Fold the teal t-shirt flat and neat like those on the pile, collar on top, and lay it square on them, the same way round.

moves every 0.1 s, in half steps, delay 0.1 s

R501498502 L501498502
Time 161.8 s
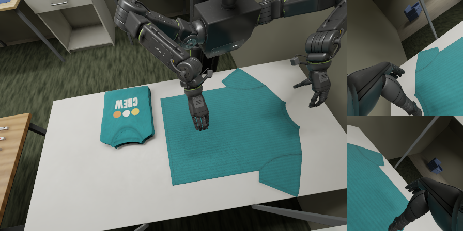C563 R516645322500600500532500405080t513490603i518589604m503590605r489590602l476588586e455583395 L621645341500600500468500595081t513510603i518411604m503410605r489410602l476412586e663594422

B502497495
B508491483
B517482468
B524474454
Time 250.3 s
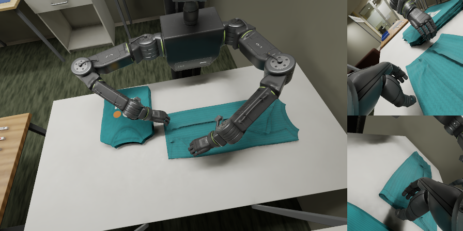C563 R469689341500600500599500511031t513518605i518562605m503562605r489563603l477564592e389631380 L513680300500600500599500517040t513486605i518434606m503434605r490433602l477432591e588620354

R511506528499496498500 L418518499500502500500t501488498i500507499m500505500r500502500l500502500e425516481
R511504528 L421524500t499500500i500501500m500501500e421518483
R510504526 L421526500498502501500t500502500m500502500r500503500l500502500
R509504524500498500500 L422528497i500498500r500502500
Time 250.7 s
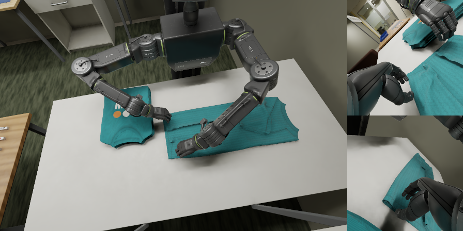C563 R470691345500600499599500513032t513517605i518562605m503562605r489563603l477564592e389632382 L498684299501600501599499516030t513480604i518439605m503437605r490435602l477434591e575622351

R508504521 L422528497498502501500t500501500i500501500m500502500r500502500l500502500e425550494
R507504519 L425532498498502501500i500501500m500501500e426558496
R506504515500498500500 L430532501r500501500e429560503
R504502511 L453522500e448544503
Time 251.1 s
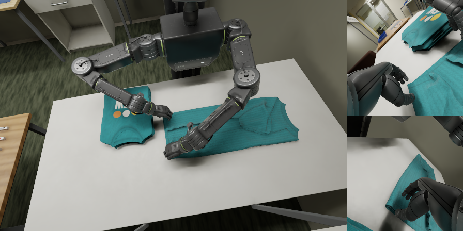C563 R472692349500600499599500514032t513517605i518562605m503562605r489563603l477564592e388632383 L484689299501600500599499515032t513483604i518438605m503438605r490437602l476436591e561629349

L477510502
hold
hold
hold
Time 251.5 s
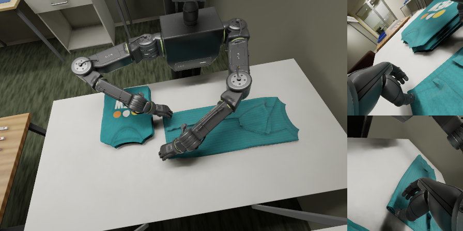C563 R472692350500600499599500514032t513517605i518562605m503562605r489563603l477564592e388632383 L479692299500600500599500515032t513483604i518438605m503438605r490438602l476436591e555635350

hold
hold
R503498503 L503498503
hold
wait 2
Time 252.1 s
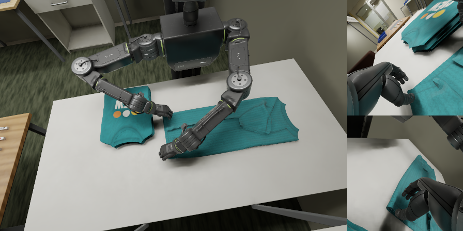C563 R472692350500600499599500514032t513517605i518562605m503562605r489563603l477564592e388632383 L479692299500600500599500515032t513483604i518438605m503438605r490438602l476436591e556635350

R501506504501500497500t500499500i500501500 L503504501t500501500i500499500m500499500r500499500
R503512503502500495500t500498500i500502500m500502500r500501500l500501500 L503510501501500497500t500502500i500498500m500498500r500498500l500498500
R503518503502500493500 L503518501500502496500
R503522501501500491500t500497500i500502500m500503500r500502500l500502500 L503522501500502494500t500503500i500498500m500498500r500498500l500498500e482524504
R501524502502500489500t500498500 L504524500502500493500e481528505
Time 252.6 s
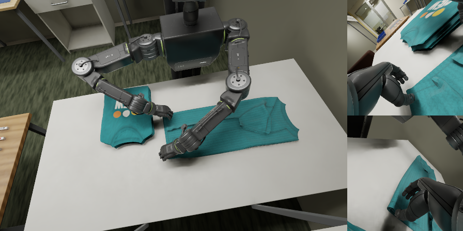C563 R472694350503600501599497514035t513516605i518563605m503563605r489563603l477565592e388633383 L479693298501600500599499514035t513484604i518437605m503437605r490436602l476435592e554636350

R501524502502500489500m500501500 L504524500502500493500e479526506
R503522503501500491500 L504522500e482522504
R503518501501500491500 L503518501500500496500e486518507
hold
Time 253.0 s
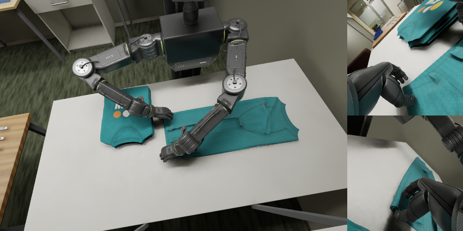C563 R473698350509600502599490514038t512514605i518564605m503565605r489565602l477566592e388634383 L480698298505600501599495514038t513486604i518436605m503435605r490435602l476434592e552640351

R503504501
hold
hold
hold
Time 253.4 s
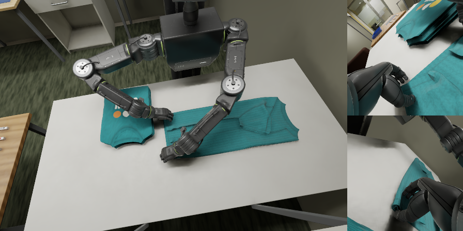C563 R473700350512599502598488514038t512514605i518564605m503565605r489565602l477566592e388635383 L480699298507600501599493514038t513486604i518436605m503435605r490435602l476434592e551641351

R501500504 L503500503
R501502504 L503502503
R501504504 L503506503
R503504501 L501506504
R503504501 L501506504
R503504501 L501506504
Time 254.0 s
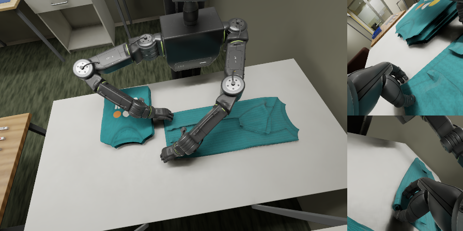C563 R473700350512599502598488514038t512514605i518564605m503565605r489565602l477566592e388635383 L480700298507600501599493514038t513486604i518436605m503435605r490435602l476434592e551642351

R503506503 L503506503
R503506503 L503506503
R501506504
R501506502 Lt500500501
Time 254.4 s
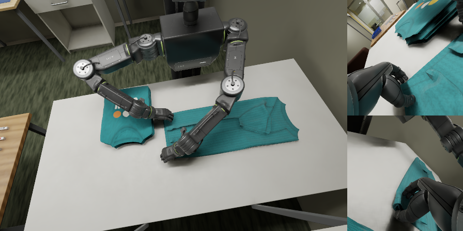C563 R473701350512599502598488514038t512514604i518564605m503565605r489565602l477566592e389635382 L480701298507600501599493514038t513486604i518435605m503435605r490435602l476434592e551642351

hold
R503504501t501500500
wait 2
Rt501505500i500498500m500499500r500496500l500496500 Lt500497499i500501500r500504500l501504500
R503502503t501515498i500492499m500496499r500494500l500495500 L505506502t501489498i500505499m500502499r500506500l501505500
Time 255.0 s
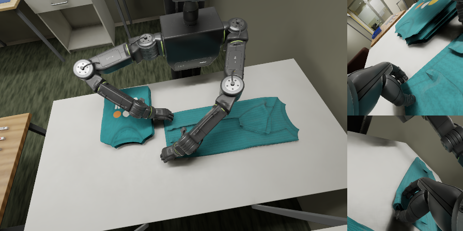C563 R473701350511599502598488514038t512514604i518564605m503565605r489565602l477566592e389635382 L480701298507600501599493514038t512486605i518435605m503435605r490435602l476434592e550643352

R505502502t503528492i500485497m500492498 L507504502t502479495i500510498m500505499r500505500
R508502504t505539483i499478494m500488497r500496500l500496500 L508504504t503467489i499518496m500509498
R507502502t504530485i499481494m500488497r500495500l500495500 L508504504t504464483i499520494m500512497r500502500l500503500
R506502504t501513495i499488497m500492499r500494500l500494500 L506502504t503474487i500516495m500511497r500505500l500505500
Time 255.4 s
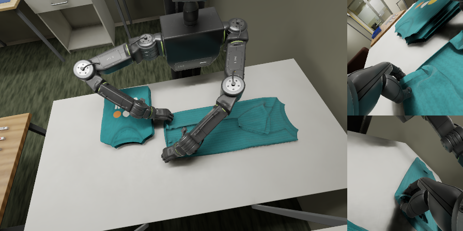C563 R474701350512599502598488514001t514540597i517553603m503556603r489558602l477560592e389635382 L481702298507600501599493514006t514464599i517447603m503442604r490441602l477439592e551643351

R506502504t500504500i500490498m500495500r500494500l500494500 L506500504t502486494i500512497m500508499r500506500l500506500
Rt500500502i500493499m501497501r500495500l500495500 L508502504t501492498i500510498m500505500r500506500l500505500
R507502502t500498502r500495500l500495500 L508504504t501493498m501505500r500505500l500505500
R507502502t499496503i500495499r500496500l500496500 L510504503t500497499i500509498r500504500l500505500
